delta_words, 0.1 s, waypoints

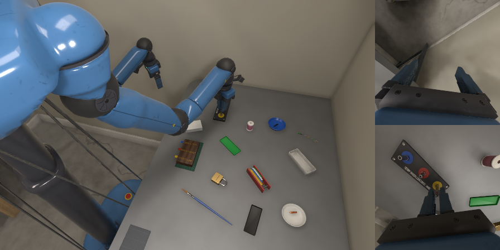R 125 765 768, 0 100 0, 62 0 -78, 15. L -214 776 1003, 8 99 9, -50 -4 87, 94. Base. Camera 834, -4 76 65, 100 5 0

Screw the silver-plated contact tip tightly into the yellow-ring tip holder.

R right 0 tipnear 1 close 15 L up 1 tipaway 0 B500500500
